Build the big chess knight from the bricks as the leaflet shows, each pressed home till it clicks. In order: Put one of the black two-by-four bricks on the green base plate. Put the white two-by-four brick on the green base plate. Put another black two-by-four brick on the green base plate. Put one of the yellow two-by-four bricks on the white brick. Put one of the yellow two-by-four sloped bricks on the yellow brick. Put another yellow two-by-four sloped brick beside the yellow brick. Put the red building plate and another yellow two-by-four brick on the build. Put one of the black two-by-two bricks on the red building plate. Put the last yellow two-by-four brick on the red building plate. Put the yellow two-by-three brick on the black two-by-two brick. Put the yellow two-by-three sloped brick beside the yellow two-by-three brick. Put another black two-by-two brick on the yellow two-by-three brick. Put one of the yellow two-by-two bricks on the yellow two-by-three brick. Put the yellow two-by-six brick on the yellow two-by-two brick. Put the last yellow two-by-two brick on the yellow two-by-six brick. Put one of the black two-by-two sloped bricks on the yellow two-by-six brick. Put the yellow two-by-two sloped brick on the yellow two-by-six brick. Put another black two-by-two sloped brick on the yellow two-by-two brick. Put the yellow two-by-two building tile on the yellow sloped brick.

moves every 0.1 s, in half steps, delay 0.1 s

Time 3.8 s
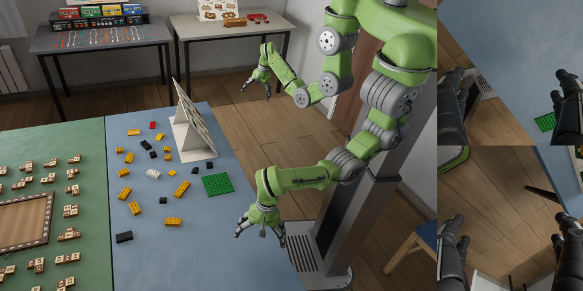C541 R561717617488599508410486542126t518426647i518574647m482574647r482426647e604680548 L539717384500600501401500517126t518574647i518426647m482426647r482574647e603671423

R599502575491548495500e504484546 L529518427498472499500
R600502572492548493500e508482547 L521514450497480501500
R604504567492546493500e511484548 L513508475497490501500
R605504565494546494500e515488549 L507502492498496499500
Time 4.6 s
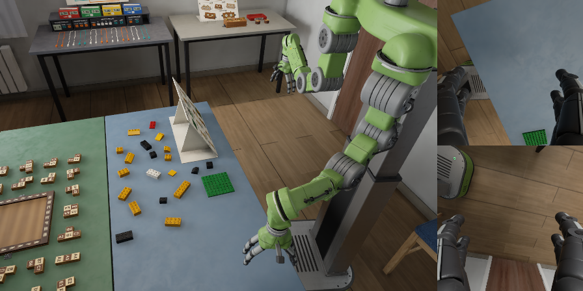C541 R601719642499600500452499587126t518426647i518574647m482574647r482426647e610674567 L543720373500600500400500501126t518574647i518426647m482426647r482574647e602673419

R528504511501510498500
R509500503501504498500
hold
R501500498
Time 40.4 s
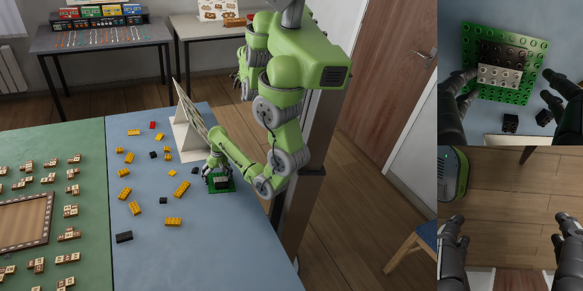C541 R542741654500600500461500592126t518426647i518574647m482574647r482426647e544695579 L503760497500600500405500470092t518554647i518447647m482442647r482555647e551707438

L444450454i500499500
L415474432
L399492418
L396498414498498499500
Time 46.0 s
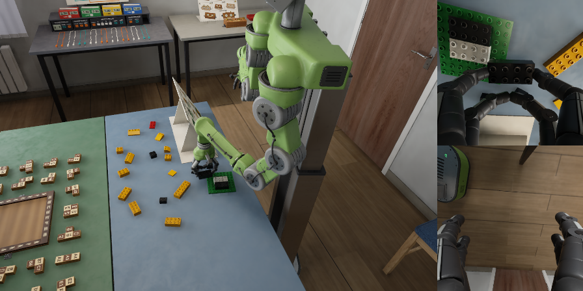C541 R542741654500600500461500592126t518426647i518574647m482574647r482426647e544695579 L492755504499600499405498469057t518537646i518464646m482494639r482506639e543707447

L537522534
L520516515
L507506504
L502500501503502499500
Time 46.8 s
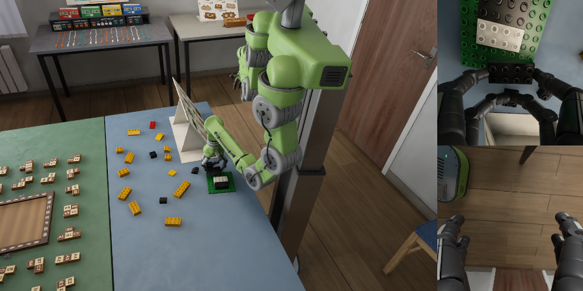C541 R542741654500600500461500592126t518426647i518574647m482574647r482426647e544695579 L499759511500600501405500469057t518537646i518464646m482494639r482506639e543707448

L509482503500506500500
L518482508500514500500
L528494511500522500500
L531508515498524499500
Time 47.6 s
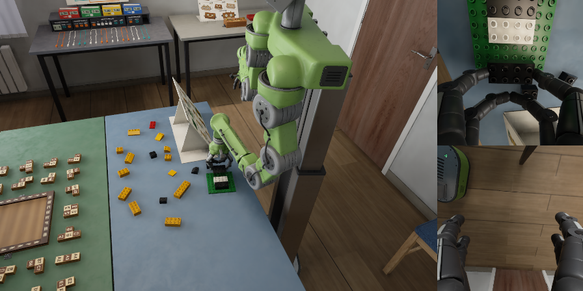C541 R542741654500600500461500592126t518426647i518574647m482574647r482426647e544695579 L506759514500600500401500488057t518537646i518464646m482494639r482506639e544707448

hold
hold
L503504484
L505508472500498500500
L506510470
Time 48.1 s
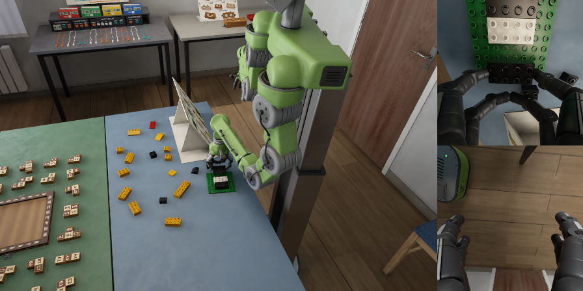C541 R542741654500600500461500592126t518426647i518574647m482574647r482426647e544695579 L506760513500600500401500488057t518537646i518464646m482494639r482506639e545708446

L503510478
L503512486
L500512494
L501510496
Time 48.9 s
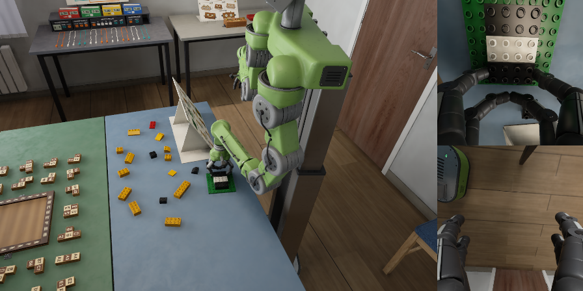C541 R542741654500600500461500592126t518426647i518574647m482574647r482426647e544695579 L506764509500600500401500487057t518537646i518464646m482494639r482506639e546708443

L501510496502500501500
L501520496504500499500
L502528494506500500500
L504534493506498500500t500471492m500508497
L504532493
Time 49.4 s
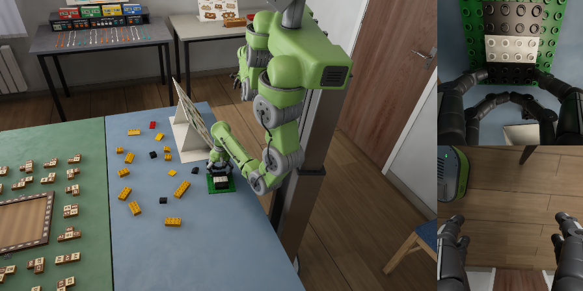C541 R542741654500600500461500592126t518426647i518574647m482574647r482426647e544695579 L506765509499600503401500487057t519537646i518464646m482494639r482506639e547709442

hold
L502530494
hold
L502526494t500476495i500532492m500506497r500494497
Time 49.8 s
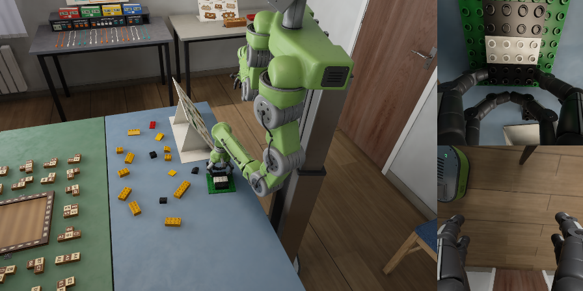C541 R542741654500600500461500592126t518426647i518574647m482574647r482426647e544695579 L506765509499600503401499486057t519537646i518465645m482494639r482506639e547709442

L501512496499500497500t500492499i500512499m500502499r500498499
L501498498494500498500t500501500i500500501m500499500r500501500
L501496498t500501500i500499500r500501500
Lt500501500i500499500m500498500r500502500
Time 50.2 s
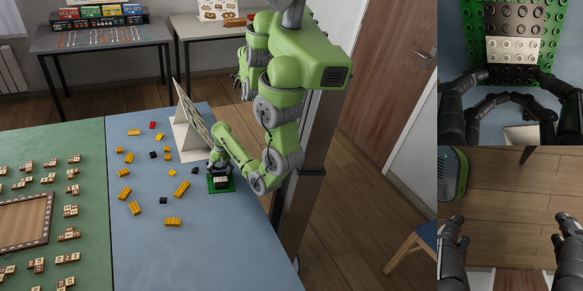C541 R542741654500600500461500592126t518426647i518574647m482574647r482426647e544695579 L507765509500600500401499487060t519540646i518463646m482493639r482507640e546709443

Lt500502500i500499500m500498500r500502500
L501498498t500505500i500496500m500491502r500509502
L501498498t500503500i500498500m500488504r500512504
Lt500506500i500493500m500477505r500522505
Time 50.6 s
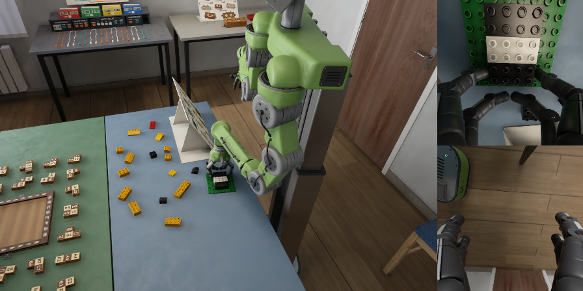C541 R542741654500600500461500592126t518426647i518574647m482574647r482426647e544695579 L506765509500600500401500486066t519543646i518461646m482489640r482512641e547709443

Lt500510501i500489501m500470505r500529505
Lt500515501i500484501m500469504r500531504
Lm500476502r500525502
L501498498t500506500i500493500m500485500r500515500
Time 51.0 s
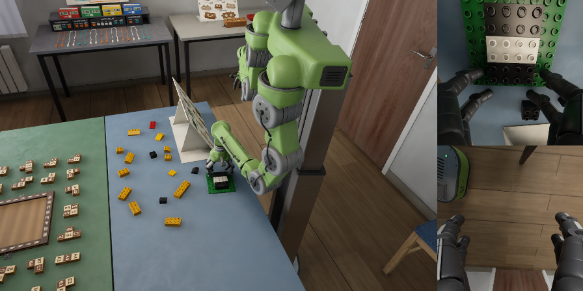C541 R542741654500600500461500592126t518426647i518574647m482574647r482426647e544695579 L506765509500600500401500486091t519555647i518448647m482457647r482543647e547708443

Lt500499500i500499500
Lt500497500i500502500
L501498498t500496500i500502500
L501482498
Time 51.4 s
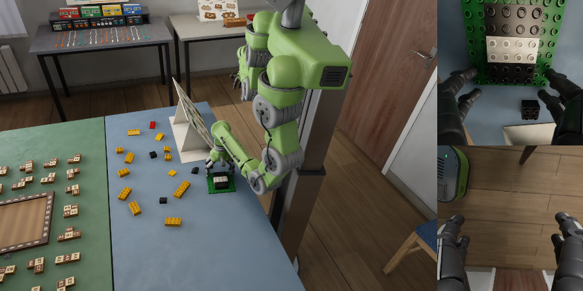C541 R542741654500600500461500592126t518426647i518574647m482574647r482426647e544695579 L506764509500600500401500486095t519556647i518445647m482447646r482553647e547708443

L497464497
L478454484500486500500
L455454470498470499500
L427466454499454497500
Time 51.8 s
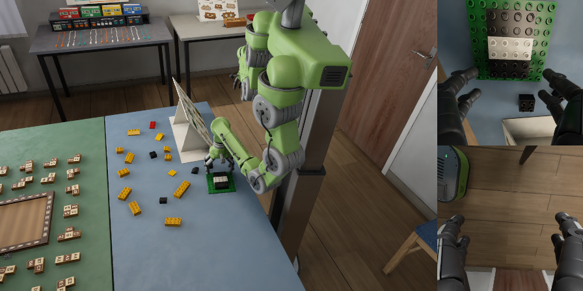C541 R542741654500600500461500592126t518426647i518574647m482574647r482426647e544695579 L503757507500600501402500480093t519554647i518446647m482446646r482553647e546707444

L407480444500444500500
L396490438500438500500
L395494435500436500500
L395496435497436501500
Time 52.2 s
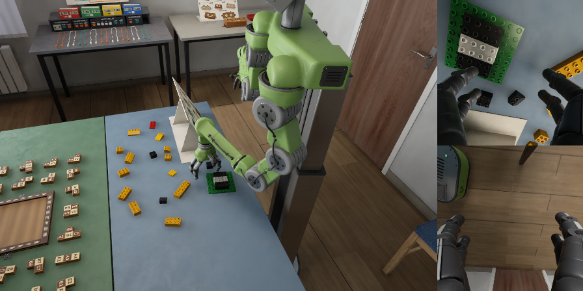C541 R542741654500600500461500592126t518426647i518574647m482574647r482426647e544695579 L484753496501600501417501444093t519554647i518446647m482446646r482553647e541706447

L395496435497436501500
L395498435497436501500
L397500436499434502500
L397500436499434502500
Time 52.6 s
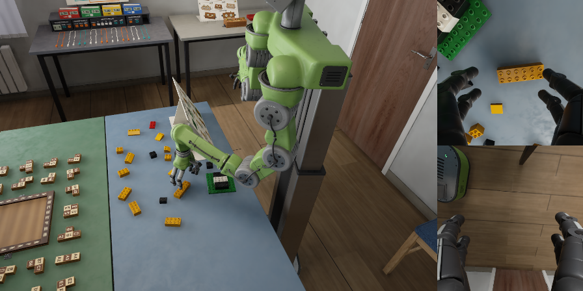C541 R542741654500600500461500592126t518426647i518574647m482574647r482426647e544695579 L463753483501600501451501413093t519554647i518446647m482446646r482553647e529705451

L395502435499436502500
L395502435497436501500
L397504436497436501500
L397506436499436502500
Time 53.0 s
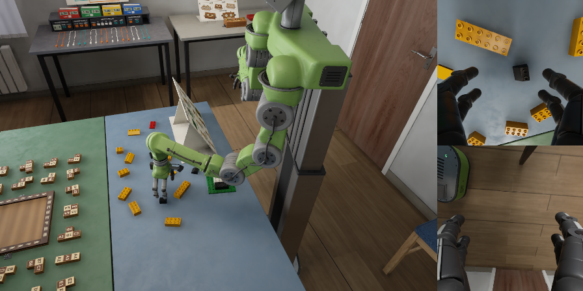C541 R542741654500600500461500592126t518426647i518574647m482574647r482426647e544695579 L441753470501600500495500400093t519554647i518446647m482446646r482553647e512702451

L399508437499436502500
L402510440499438504500
L411514445499444504500
L432518456499458502500
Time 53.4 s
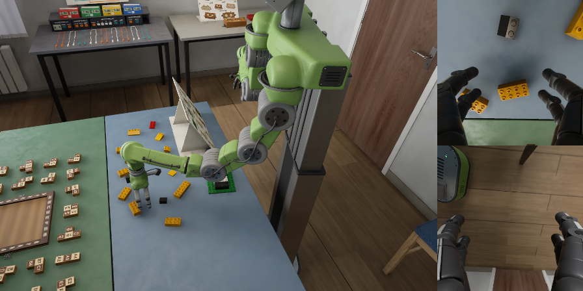C541 R542741654500600500461500592126t518426647i518574647m482574647r482426647e544695579 L420756458501600500538500408093t519554647i518446647m482446646r482554647e494694448

L453518470501470503500
L477512486
L493504496
L503500499499498502500
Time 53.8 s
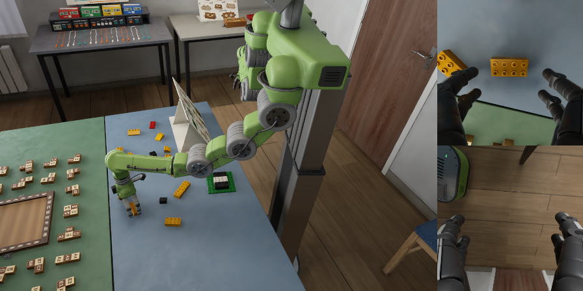C541 R542741654500600500461500592126t518426647i518574647m482574647r482426647e544695579 L412759453501600501554500416093t519554647i518446647m482446646r482554647e488689447

L503498499
L501498498499500502500
hold
L501502498t500498500i500502500m500503500r500498500
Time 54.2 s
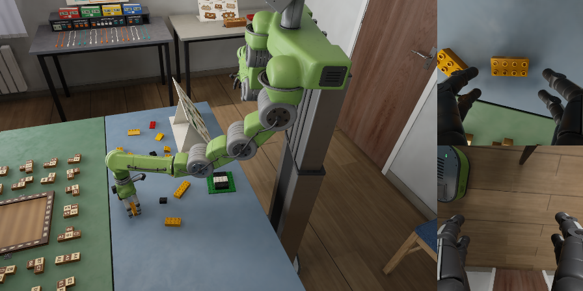C541 R542741654500600500461500592126t518426647i518574647m482574647r482426647e544695579 L412759453500600500555500416093t519554647i518446647m482446646r482554647e488690447

L500516500t500492500i500507500m500508500r500492500
L500532500t500489500i500512500m500513500r500488500
L500536500t500490500i500512500m500513500r500488500
L501530498t500493500i500512500m500511500r500489500
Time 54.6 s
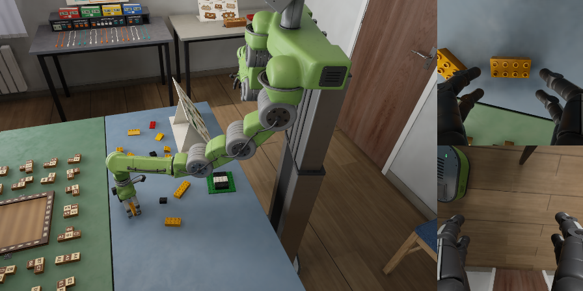C541 R542741654500600500461500592126t518426647i518574647m482574647r482426647e544695579 L411763453500600500555500416076t519546647i518454647m482455646r482545647e487689447

L501516498499500502500t500496500i500505500m500505500r500495500
Lt500496500i500505500m500503500r500496500
L503498499t500496500
Li500505500m500505500r500495500
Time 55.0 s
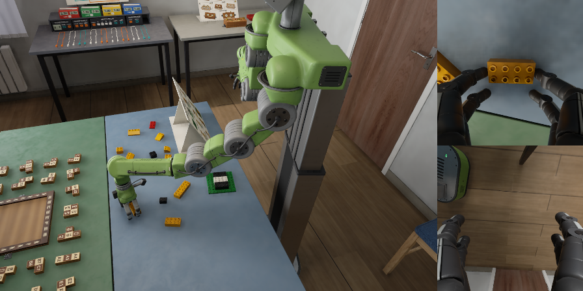C541 R542741654500600500461500592126t518426647i518574647m482574647r482426647e544695579 L411767453500600500555500416063t519540647i518462647m482462646r482538647e487689447

Lt500487498i500520496m500519496r500481496
Lt500479495i500532491m500531491r500469491
L503498499t500477494i500532490m500528491r500472491
L504490499500502500500t500475494i500535489m500520493r500480493
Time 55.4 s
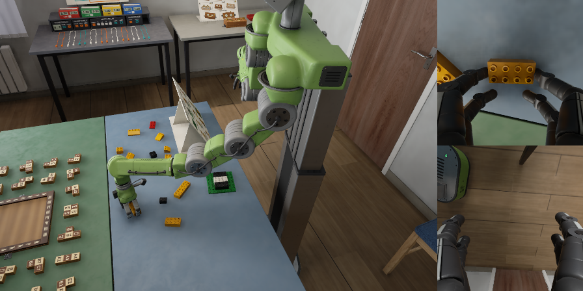C541 R542741654500600500461500592126t518426647i518574647m482574647r482426647e544695579 L411766453500600500555500416058t519538647i518464646m482484641r482516642e487689447

L511482504500506500500t500475493i500536488m500509497r500491497
L527472513500516500500m500504500r500496500
L549468525500528500500
L574468537500544500500
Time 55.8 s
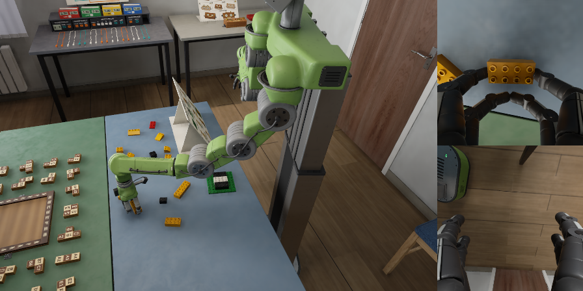C541 R542741654500600500461500592126t518426647i518574647m482574647r482426647e544695579 L414762455499600500548500412057t519537646i518464646m482494639r482507639e493694448

L594472548500556500500
L604478556501562498500
L606482556499562497500
L606486556499564497500
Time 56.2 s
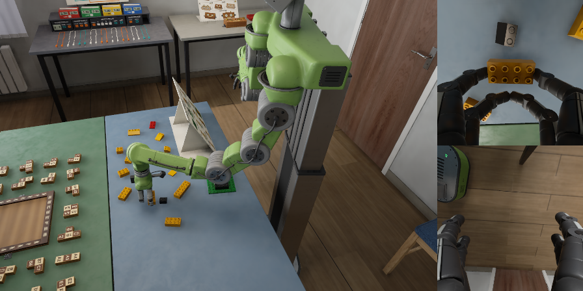C541 R542741654500600500461500592126t518426647i518574647m482574647r482426647e544695579 L433757465499600500511500401057t519537646i518464646m482494639r482507640e512703451

L605490558499564497500
L605492558501564498500
L607492557501564498500
L607494557499566497500
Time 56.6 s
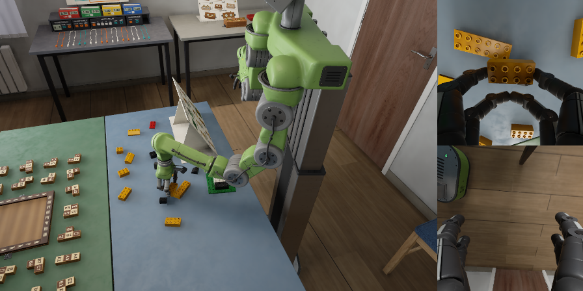C541 R542741654500600500461500592126t518426647i518574647m482574647r482426647e544695579 L455755477498600500466499406057t519537646i518464646m482494639r482507640e529707450

L607496557499566497500
L607498557501564496500
L607498557501564496500
L607500559501566498500
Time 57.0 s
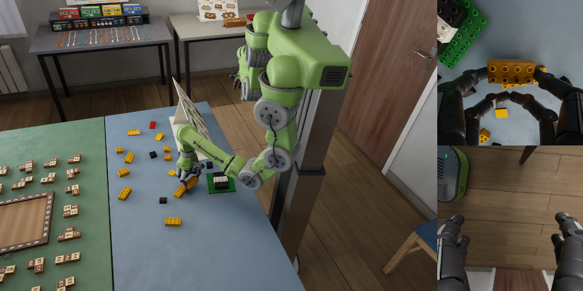C541 R542741654500600500461500592126t518426647i518574647m482574647r482426647e544695579 L477754489499600500428499431057t519537646i518464646m482494639r482507640e541707447

L606502556501564498500
L600504555501560498500
L591506549501556498500
L573508539501546498500
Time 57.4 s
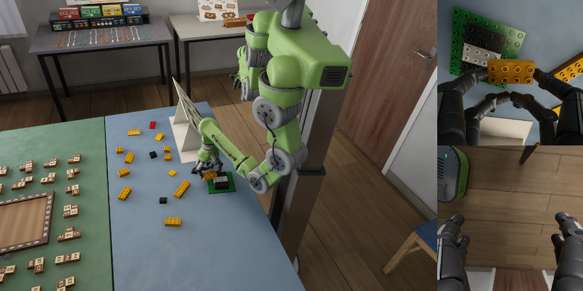C541 R542741654500600500461500592126t518426647i518574647m482574647r482426647e544695579 L497754501499600499405498468057t519537646i518464646m482494639r482507640e547707443

L554510529501532498500
L529508514503518497500
hold
hold
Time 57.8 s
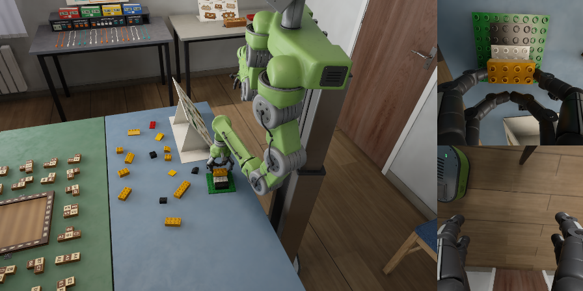C541 R542741654500600500461500592126t518426647i518574647m482574647r482426647e544695579 L507756506499600500401499488057t519537646i518464646m482494639r482507640e548707441

L503504486500498500500
L504508476500496500500
L504512474
L503512480
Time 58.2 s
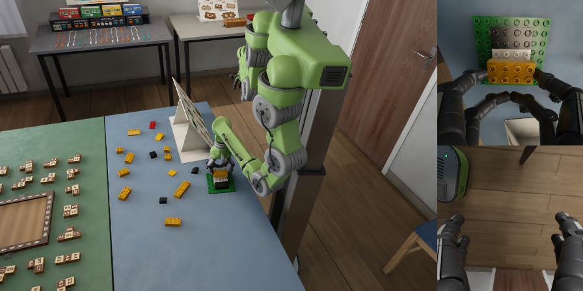C541 R542741654500600500461500592126t518426647i518574647m482574647r482426647e544695579 L507757503500600500401500487057t519537646i518464646m482494639r482507640e549707439

L501512490
L501508496
L501508498
L501506498
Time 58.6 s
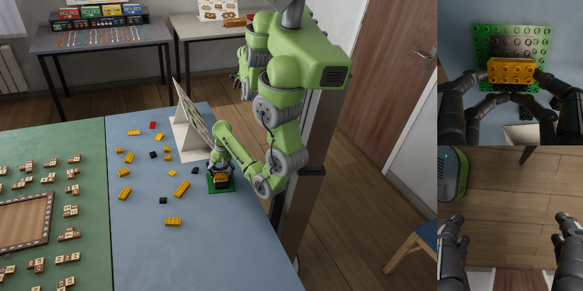C541 R542741654500600500461500592126t518426647i518574647m482574647r482426647e544695579 L507759501500600500401500486057t519537646i518464646m482494639r482507640e550708438

L501504498
L501502498
hold
hold
L501512496506500502500
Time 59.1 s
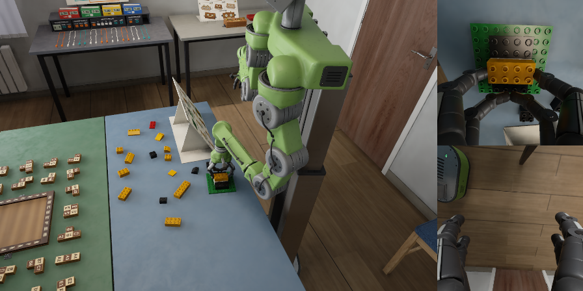C541 R542741654500600500461500592126t518426647i518574647m482574647r482426647e544695579 L507759501500600500401500487057t518537646i518464646m482494639r482507640e550708438

L502520494514500503500
L503528491520500503500
L504532489522500503500
L503530491515500501500
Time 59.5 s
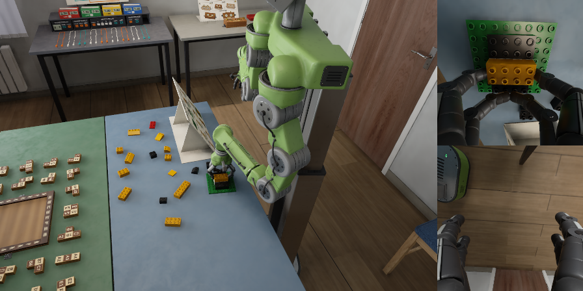C541 R542741654500600500461500592126t518426647i518574647m482574647r482426647e544695579 L507761501497599512401499487057t519537645i518464645m482494639r482507640e555708432

L503528492506500500500
hold
hold
L499508497484500497500t500481496i500527494m500503498r500497498
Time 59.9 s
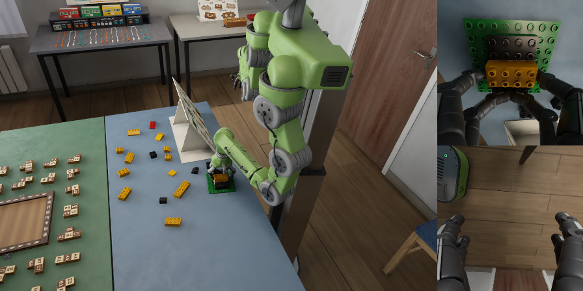C541 R542741654500600500461500592126t518426647i518574647m482574647r482426647e544695579 L508762501497599514401499487057t518537645i518465644m482494639r482507640e556708431

L497494501470500494500t500494499i500510499m500501499r500499499
L497492503479500495500t500501500i500500501m500499500r500501500
Lt500501500i500499500
Lt500501500i500499500m500498501r500502501
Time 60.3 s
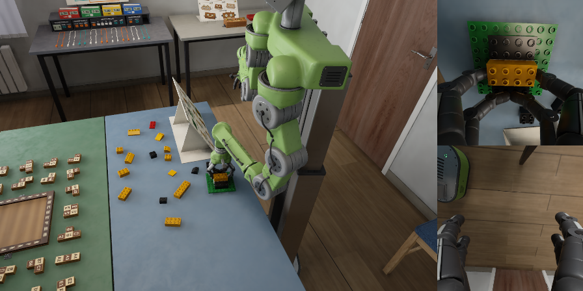C541 R542741654500600500461500592126t518426647i518574647m482574647r482426647e544695579 L507761501500600500401500487061t518540645i518463646m482493639r482508640e550708438

L503498497500500500500t500501500i500499500m500497501r500503501
Lt500505500i500495500m500491502r500509502
Lt500512501i500488500m500475505r500524505
Lt500516501i500484501m500464506r500536506
